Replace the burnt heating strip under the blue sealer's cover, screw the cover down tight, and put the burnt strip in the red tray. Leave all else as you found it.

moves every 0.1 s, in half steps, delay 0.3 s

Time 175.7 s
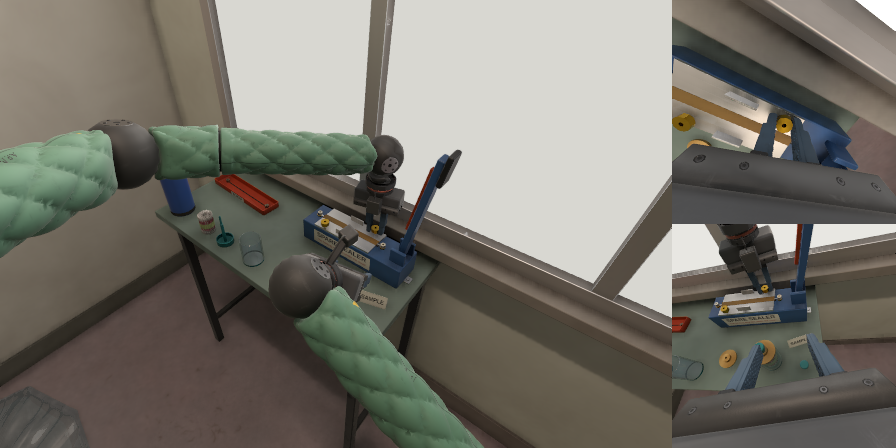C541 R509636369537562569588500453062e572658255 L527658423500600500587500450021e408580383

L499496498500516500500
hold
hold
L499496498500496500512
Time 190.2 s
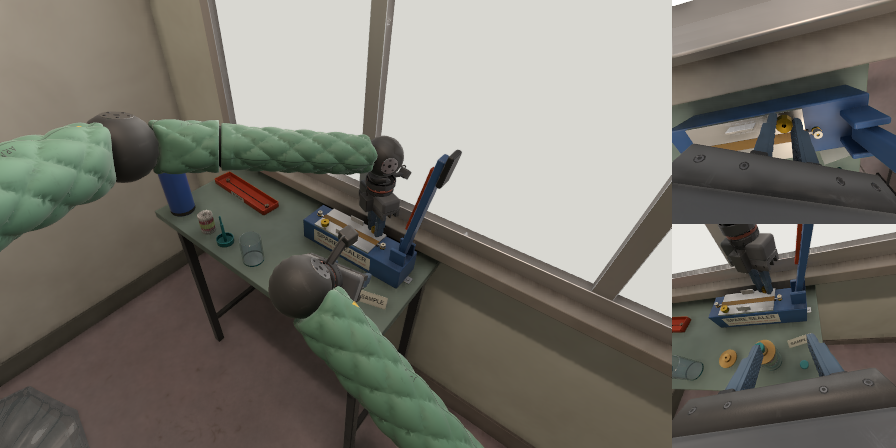C541 R509636369537562569588500453062e572658255 L527658423500600500542500409021e409578383

L499498498500484500500
L499496498500448500500e512510496
L499496498500412500500
L499496498502394499500
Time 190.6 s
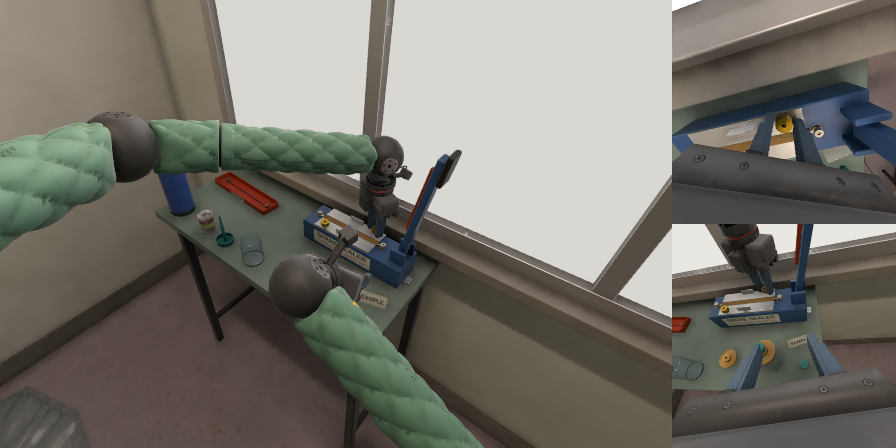C541 R509636369537562569588500453062e572658255 L527658423500600500543500410033e409578383

L499496498502392499500e514516495
L499496498500392500500
L499496498500392500500
L500498497500390500500
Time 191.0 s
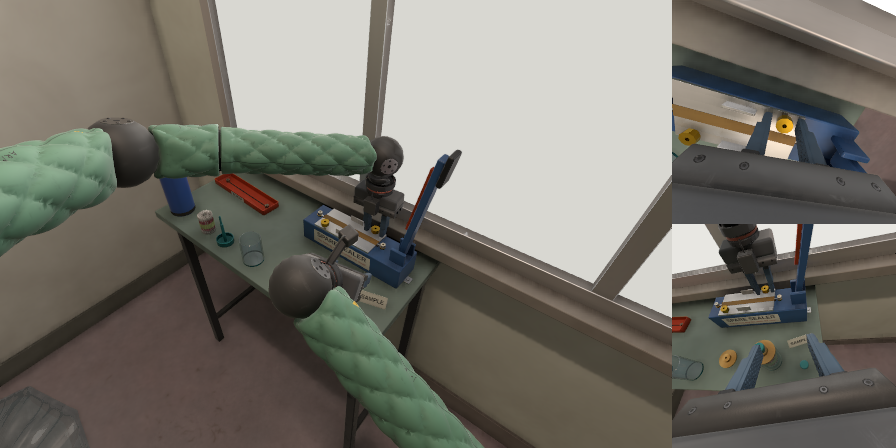C541 R509636369537562569588500453062e572658255 L527658423500600500589500454033e408580383

L499496498500390500500e514522493
L499498498500390500500
L499496498500392500500e513516494
L499498496500392500500
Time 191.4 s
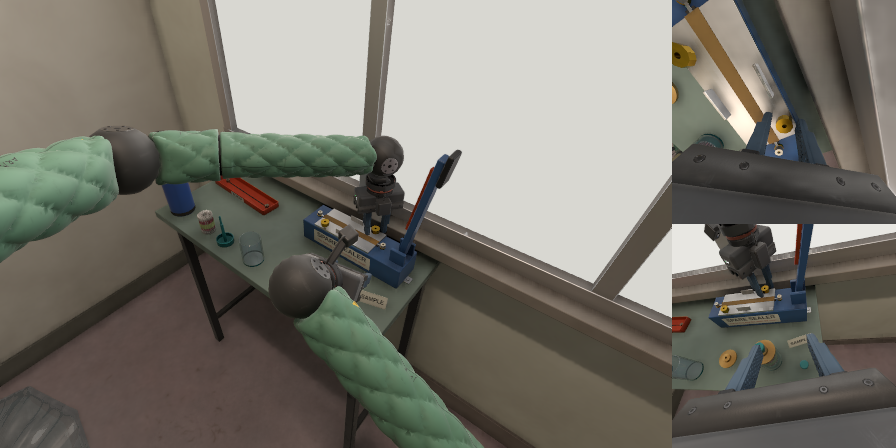C541 R509636369537562569588500453062e572658255 L527658423500600500597500523033e408583382

L499496498500388500500
L499498498500390500500
L499496498500392500500e517520493
L500498497500390500500
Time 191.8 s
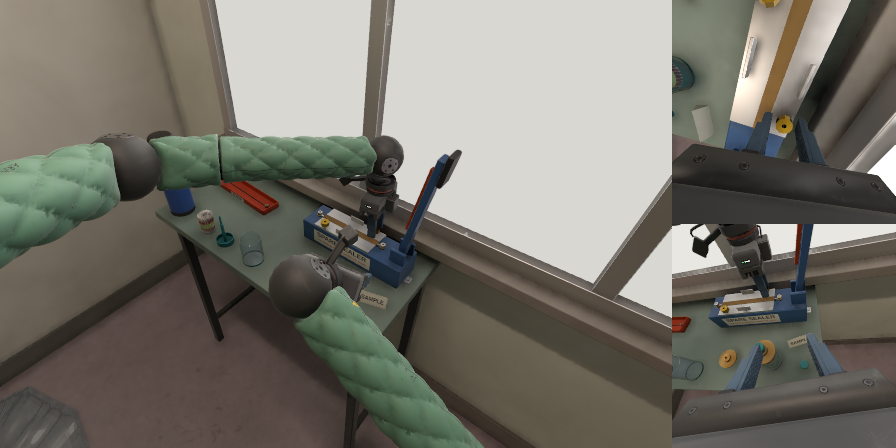C541 R509636369537562569588500453062e572658255 L527658423500600500540500592033e408586381

L500496500500390500500
L499498498500388500500
L499496498500390500500e515524490
L499496496500392500500
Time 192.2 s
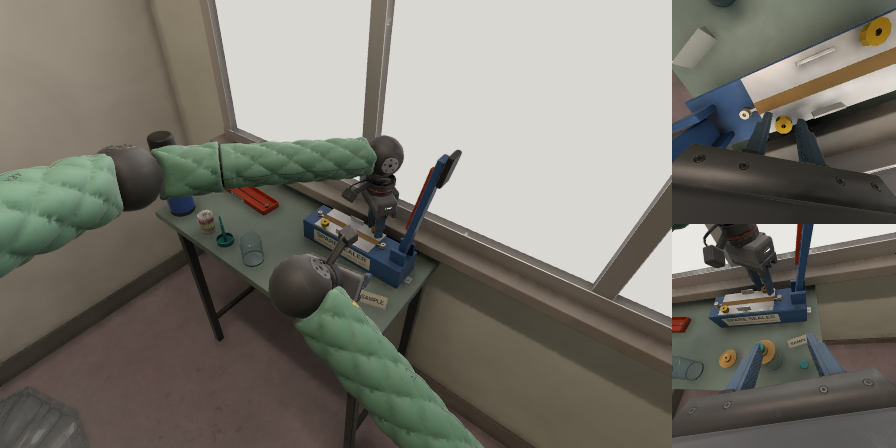C541 R509636369537562569588500453062e572658255 L527658423500600500461500592033e408591380

L499496498500388500500
L499500498500384500500e517528486
L499498498500384500500
L499496498500386500500
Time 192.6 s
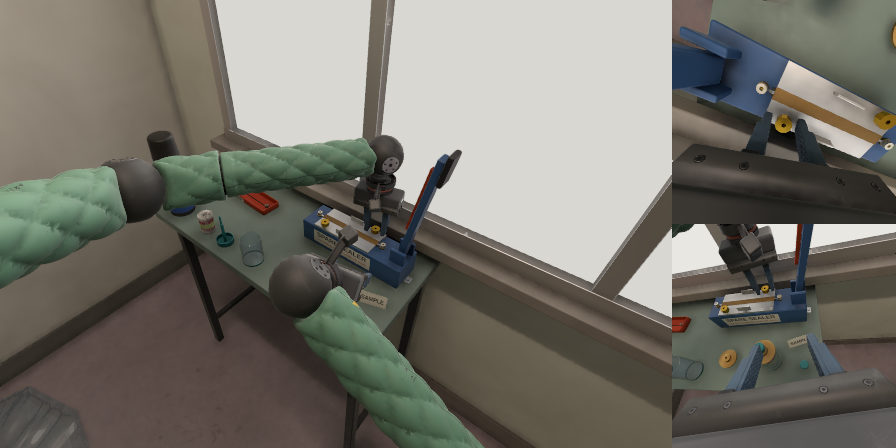C541 R509636369537562569588500453062e572658255 L527658423500600500406500534033e409596378

L499498498501384502500e519530485
L499496498501384502500
L500498497500384500500e517530483
L500498497502384499500
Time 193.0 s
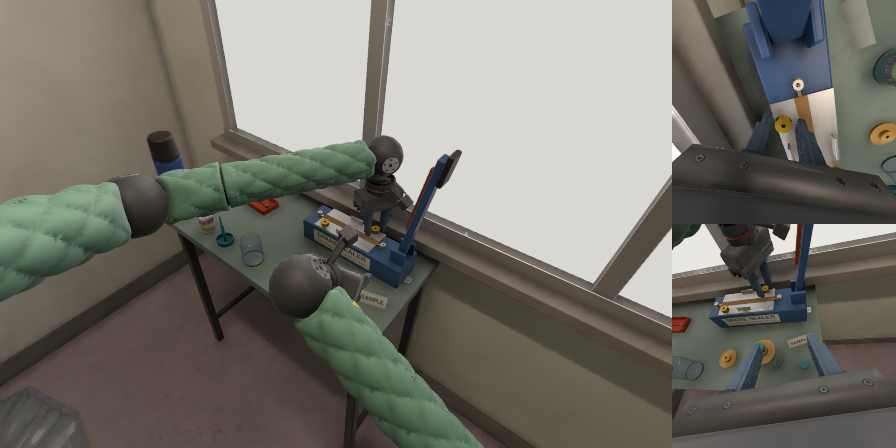C541 R509636369537562569588500453062e572658255 L527658423500600499408500460033e409603375

L499498498500386500500
L499496498500398500500e522526482
L498498497501436502500
L499496498
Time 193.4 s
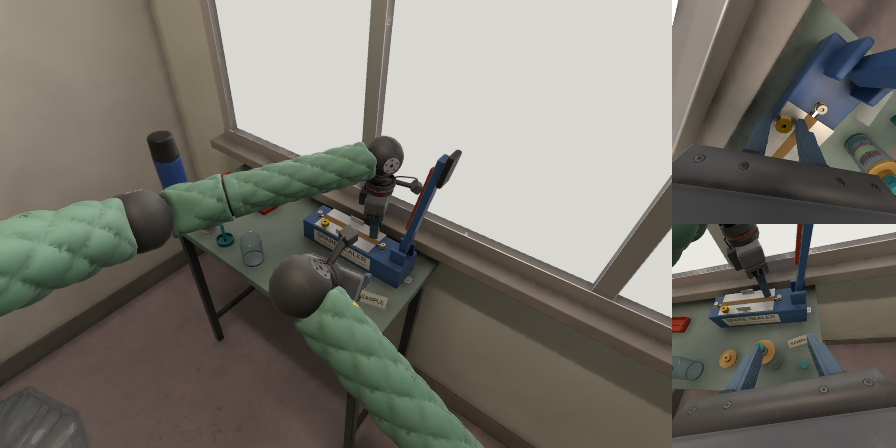C541 R509636369537562569588500453062e572658255 L527658423500600500481500402033e411609372

hold
hold
L499496498500508500467
L499496498500522500500
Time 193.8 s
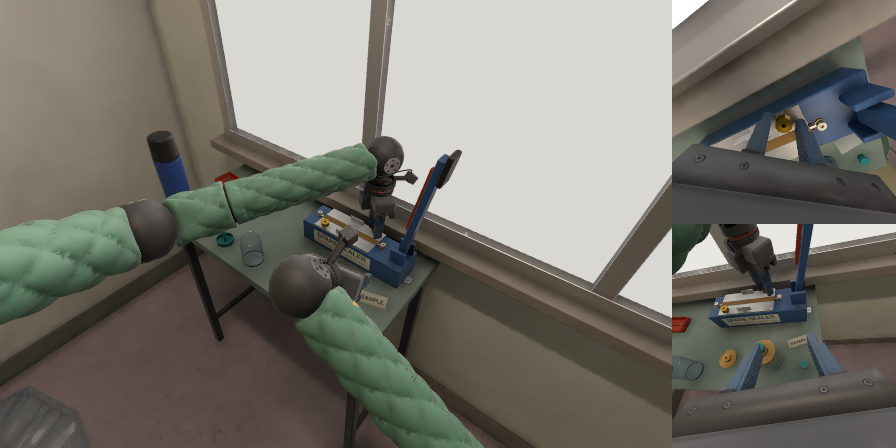C541 R509636369537562569588500453062e572658255 L527658423500600500520500402033e413613369

L499496498499556498500
L499496498499590498500e500472514
L499496498500606500500
L499496498500608500500
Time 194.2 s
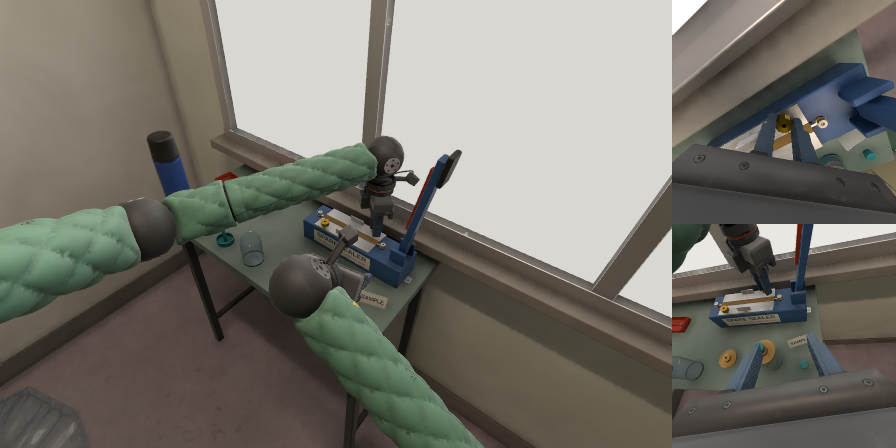C541 R509636369537562569588500453062e572658255 L527658423500600500507500400021e412612370

L499496498500608500500e503470515
L499496498500610500500
L498496497500610500500
L498496497500608500500e508472511
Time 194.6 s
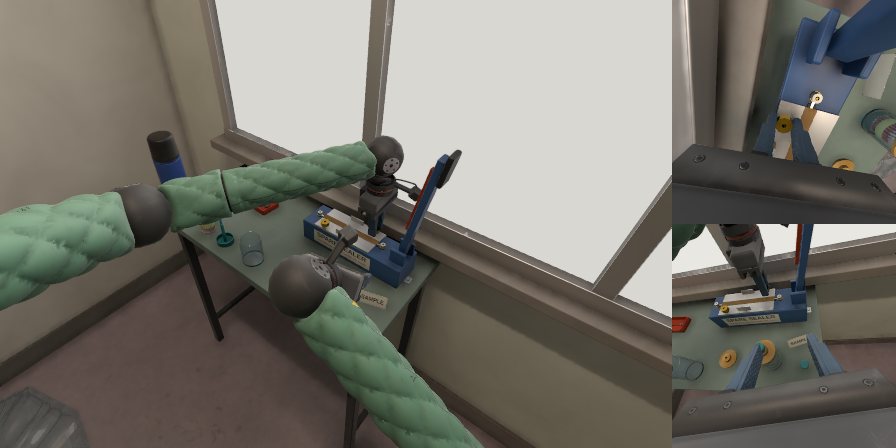C541 R509636369537562569588500453062e572658255 L527658423500600500434500425021e411606373

L498496497500610500500
L498496497500610500500
L498496497500608500500e511476509
L498496497500610500500
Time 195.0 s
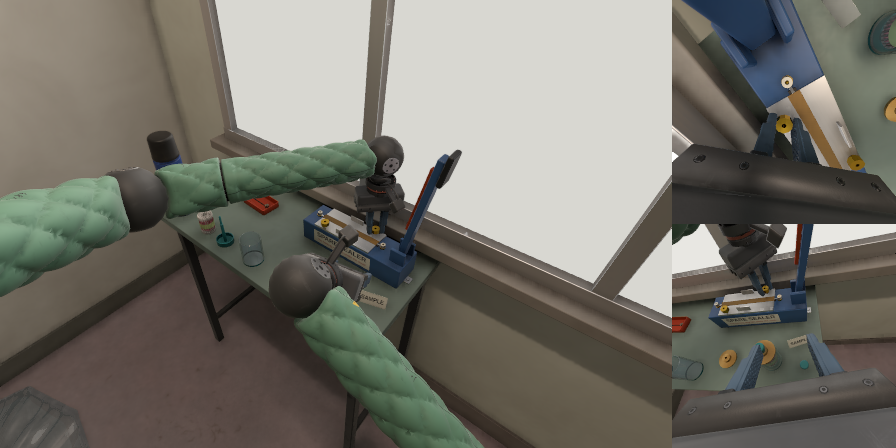C541 R509636369537562569588500453062e572658255 L527658423500600500400500497021e409600376

L498496497500608500500
L498496497500608500500e512480506
L498496497500612500500
L498496497500610500500
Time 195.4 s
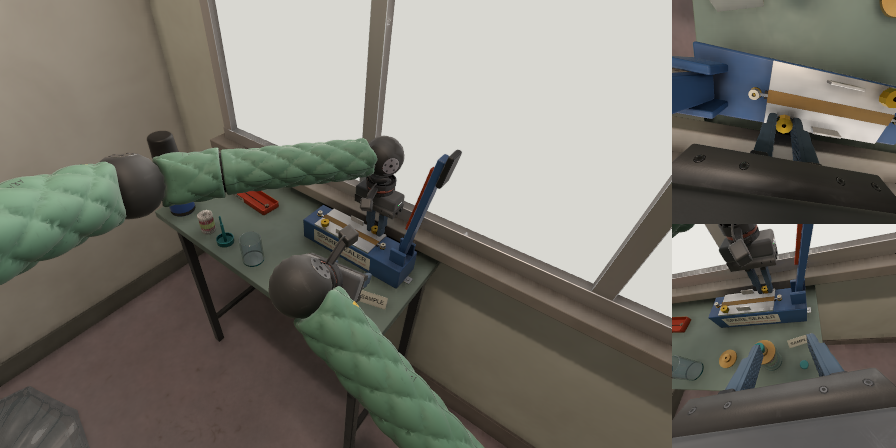C541 R509636369537562569588500453062e572658255 L527658423500600500429500570021e409594379

L498496497500610500500e513482505
L496496498500610500500
L496496498500610500500
L496496498500608500500e512486504
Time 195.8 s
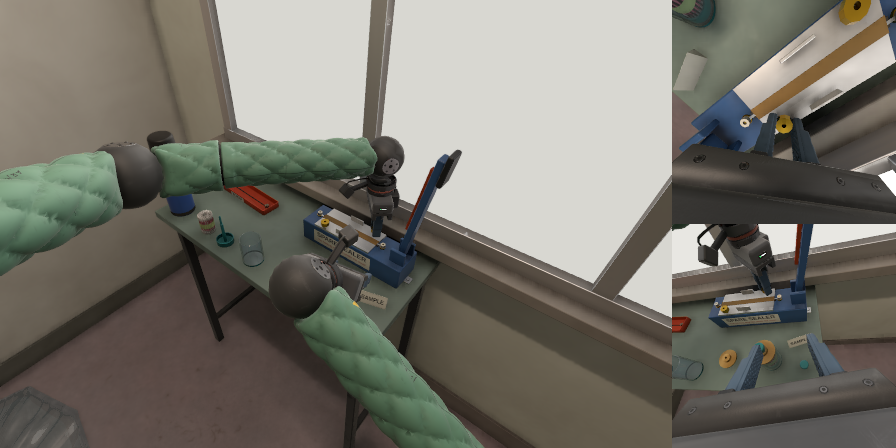C541 R509636369537562569588500453062e572658255 L527658423500600500503500600021e408590380

L496496498500610500500
L497496500500610500500
L497496500501608502500e516488501
L497496500501606502500
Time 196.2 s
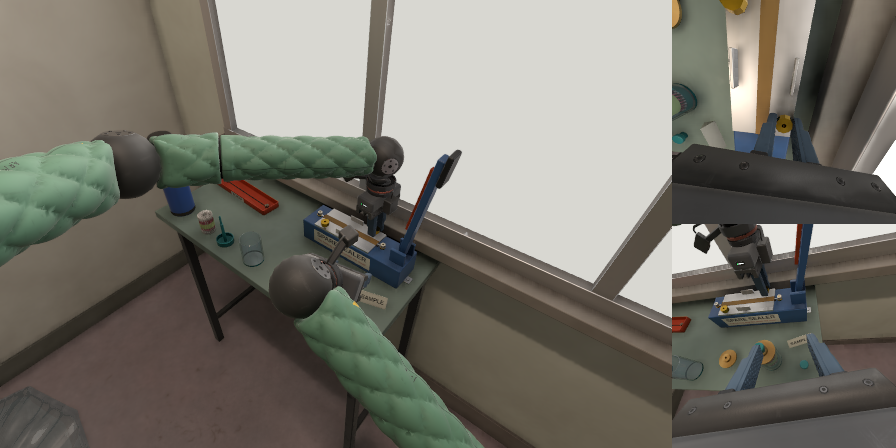C541 R509636369537562569588500453062e572658255 L527658423500600500569500573021e408585382

L497496500500594500500
L497496500500582500500e516494501
L499496498500562500500
L499496498500544500500
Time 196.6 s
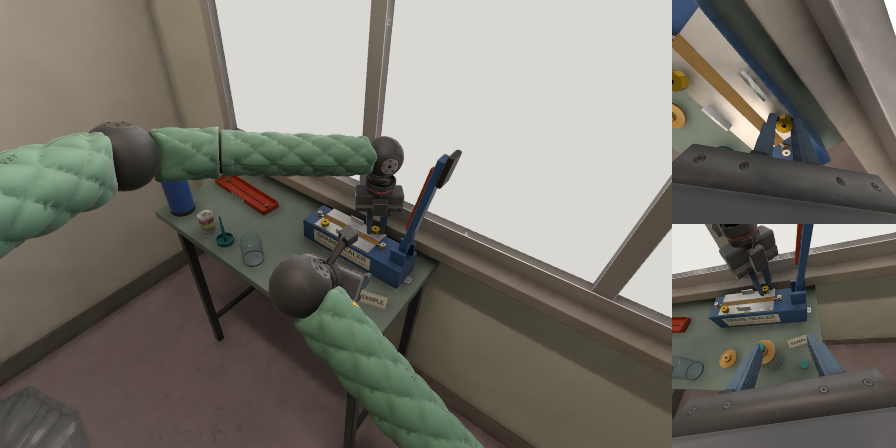C541 R509636369537562569588500453062e572658255 L527658423500600500600500492021e408582382

L499496498500524500500
hold
hold
L499496498500530500500
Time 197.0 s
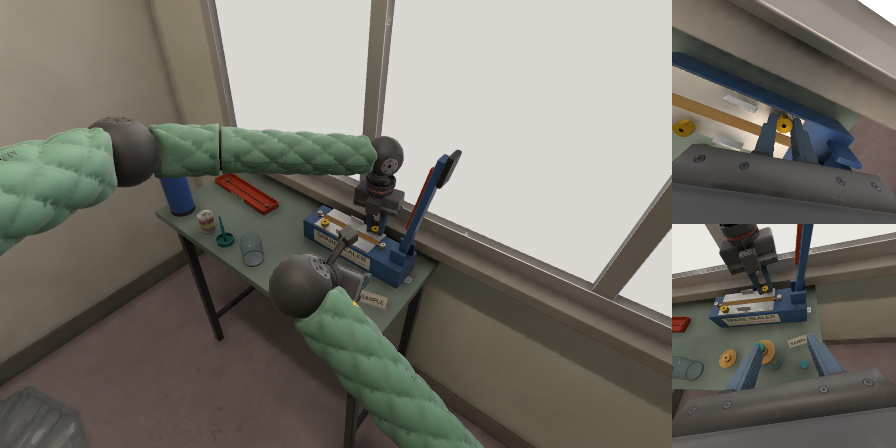C541 R509636369537562569588500453062e572658255 L527658423500600500589500455020e408580383

L499496498500560500500
L499496498502568499500e513494501
L498496497502562499500
L498496497500540500500
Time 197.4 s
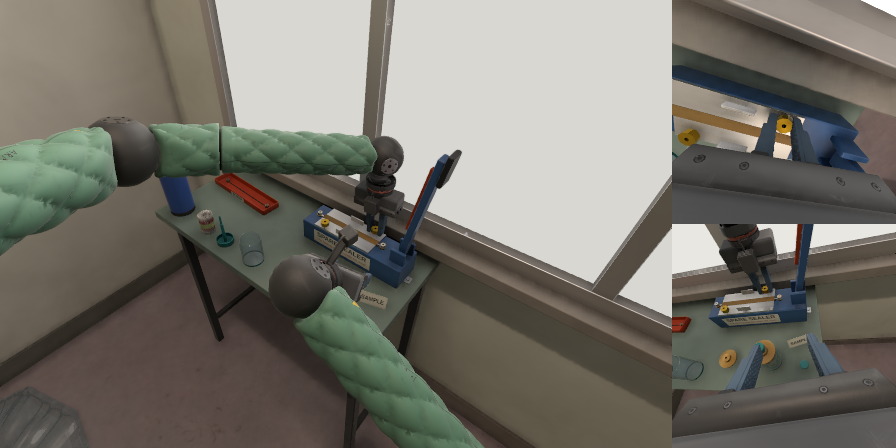C541 R509636369537562569588500453062e572658255 L527658423500600500580500440020e409580383

hold
L499496498
hold
L499496498500504500525
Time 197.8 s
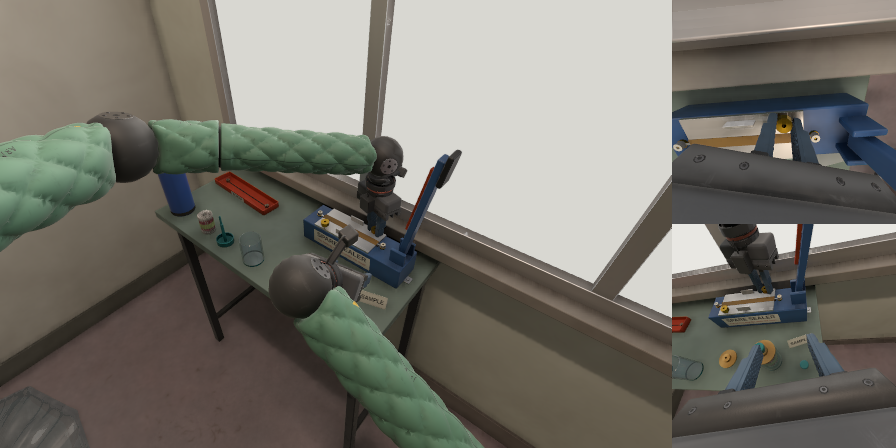C541 R509636369537562569588500453062e572658255 L527658423500600500556500417020e408578384

hold
hold
hold
L499494498
L499480498
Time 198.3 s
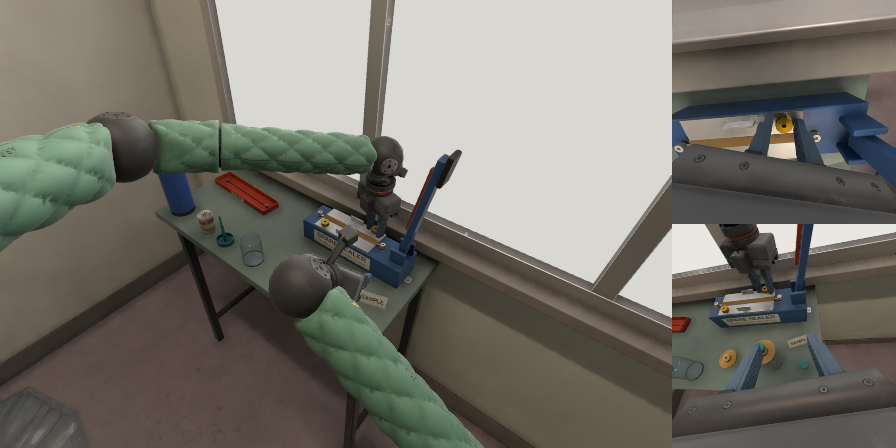C541 R509636369537562569588500453062e572658255 L527658423500600500555500417029e409578384

L496462498
L478444496
L458434495
L433428495e440470508
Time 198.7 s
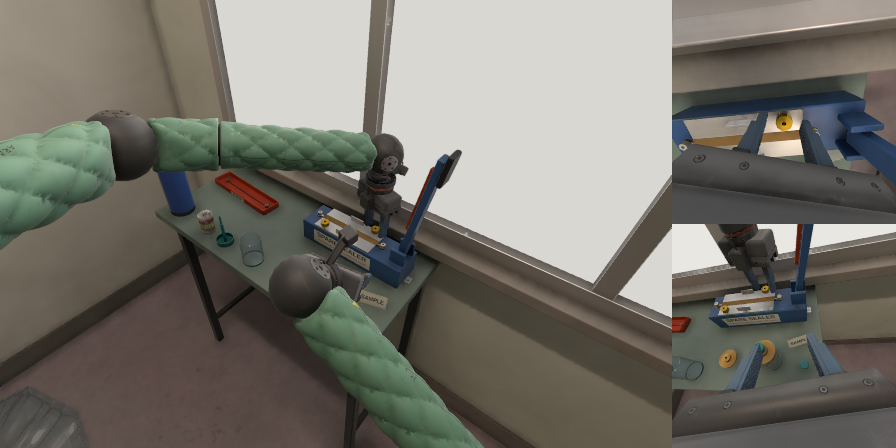C541 R509636369537562569588500453062e572658255 L527656423500600500554500416045e408577384

L417432492e424466507
L407434492
L411444491
L428454494
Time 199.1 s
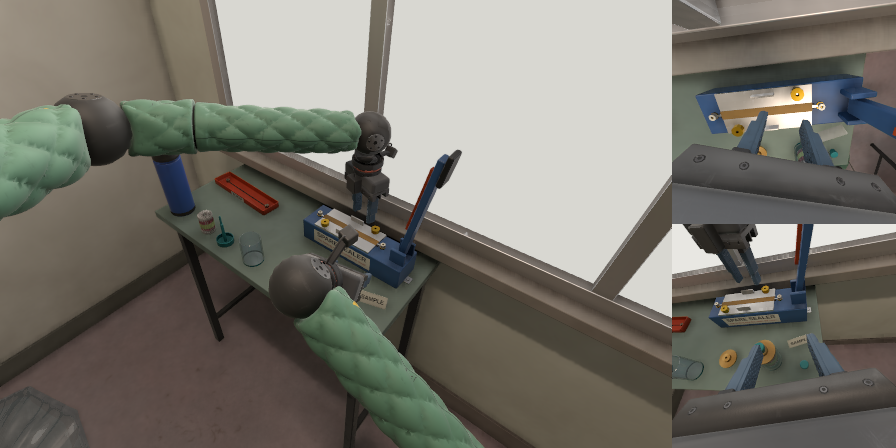C541 R509636369537562569588500453062e572658255 L516642422500600500554500416045e398571386

L451470495
L475484496
hold
hold
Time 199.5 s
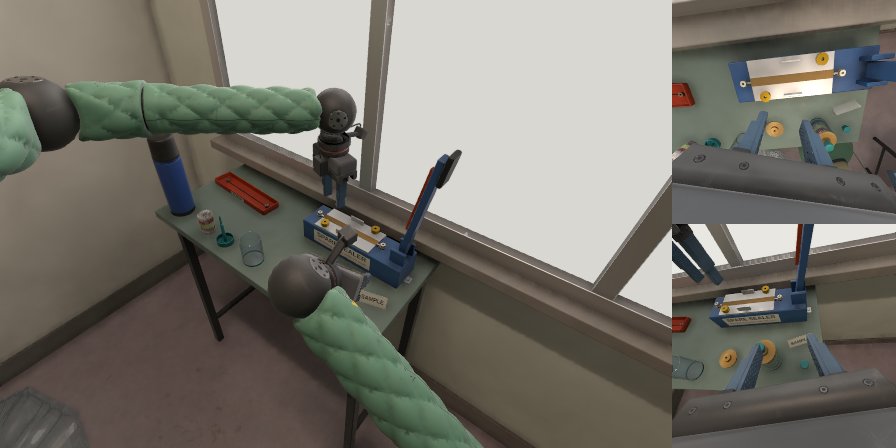C541 R509636369537562569588500453062e572658255 L499632421501600500554500416045e379565386

L500496497
hold
hold
hold
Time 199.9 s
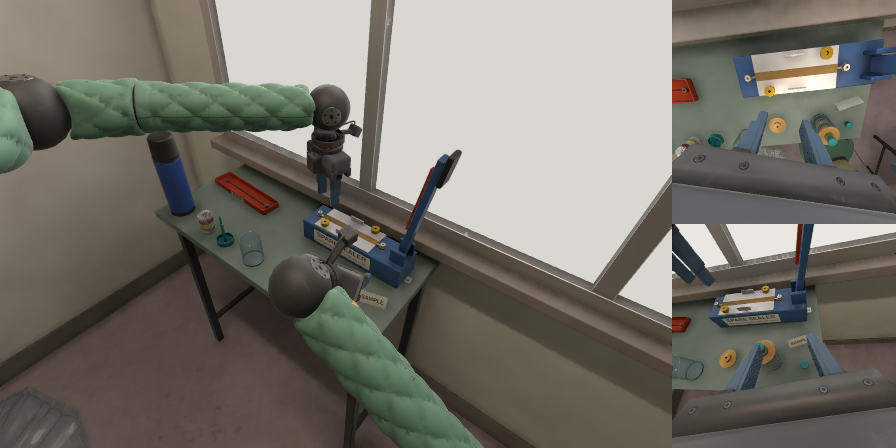C541 R509636369537562569588500453062e572658255 L497631421500600500554500416045e376564385

L503498498
hold
L502496496
hold
hold
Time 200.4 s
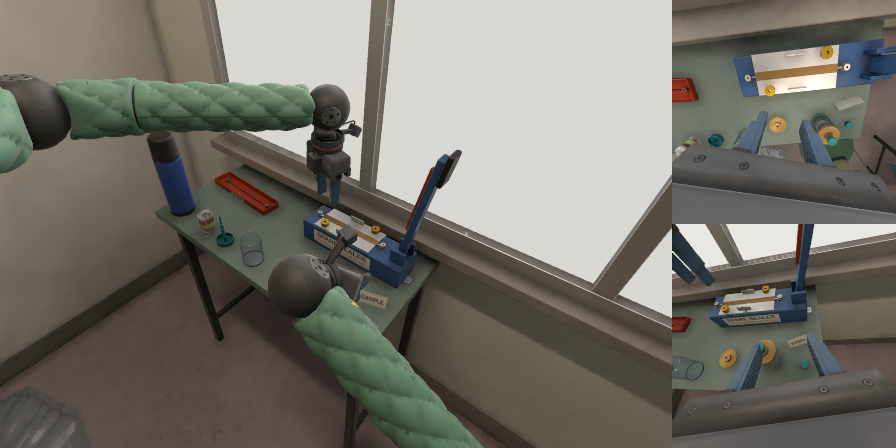C541 R509636369537562569588500453062e572658255 L497630421500600500554500416045e376564385

hold
hold
hold
hold
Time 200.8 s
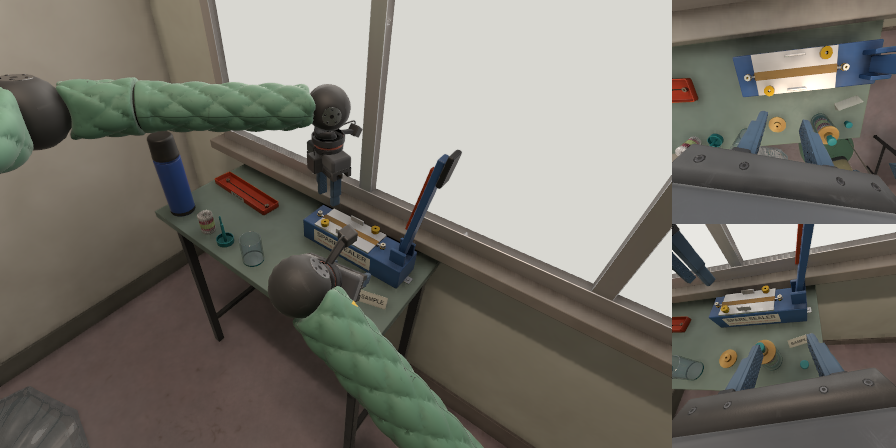C541 R509636369537562569588500453062e572658255 L497630421500600500554500416045e376564385

hold
hold
hold
hold
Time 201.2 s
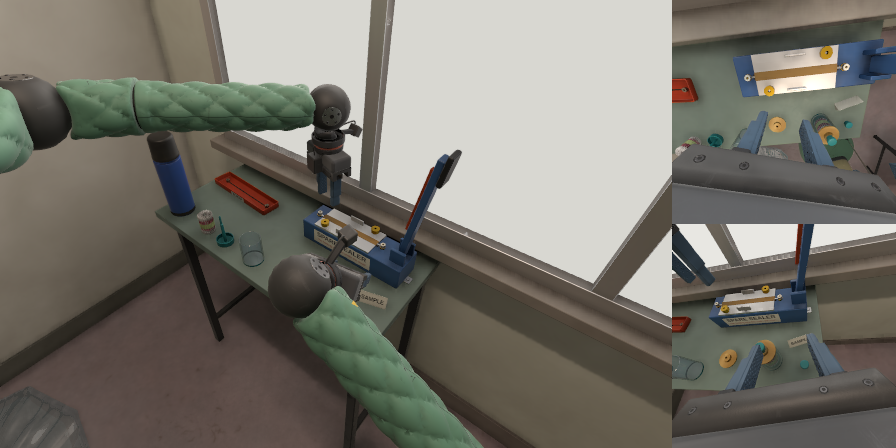C541 R509636369537562569588500453062e572658255 L497630421500600500554500416045e376564385

hold
hold
hold
hold
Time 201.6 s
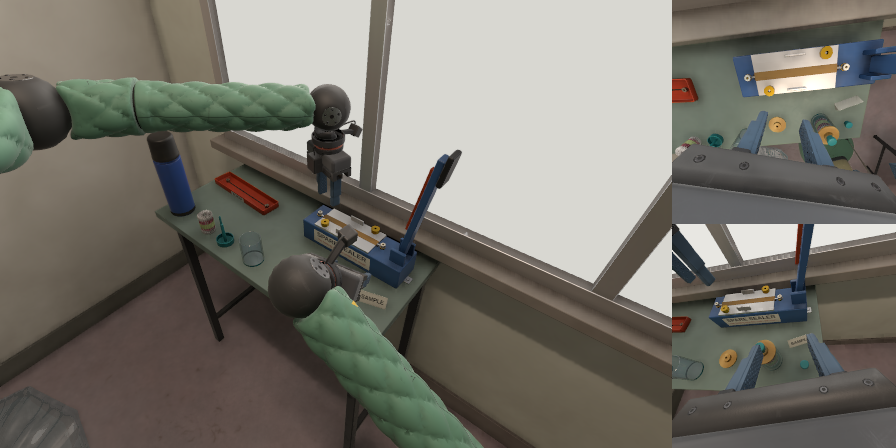C541 R509636369537562569588500453062e572658255 L497630421500600500554500416045e376564385

done
